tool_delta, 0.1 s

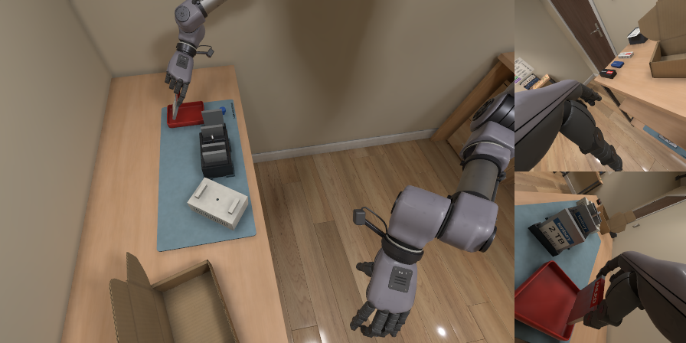R -282 629 707, -48 86 -18, 12 -14 -98, 44, tips 15 6 125, 24 85 127, 5 45 63, -12 43 55, -28 40 50. L 213 586 62, -9 99 -5, 23 7 97, 96, tips 15 12 123, 26 -105 124, 5 -106 125, -16 -106 122, -40 -102 103. Base. Camera 749, 0 85 53, 100 0 0

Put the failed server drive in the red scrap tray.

R509497515500500500485t503516499i499485498m500500501r500500500l500500500 L500500500 B500500500
